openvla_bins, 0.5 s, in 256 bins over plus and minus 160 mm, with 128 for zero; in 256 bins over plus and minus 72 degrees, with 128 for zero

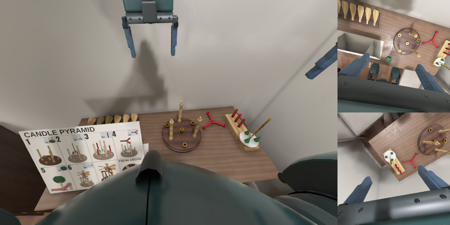R 422 -85 278, -7 62 78, -97 -23 9, 110. L -47 -187 346, 0 67 74, 99 -9 8, 110. Base. Head -7 48. Camera 605, 0 -67 -74

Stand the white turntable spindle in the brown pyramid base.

156 157 168 125 134 143 255 128 128 128 128 128 128 255 128 128 128 128 128
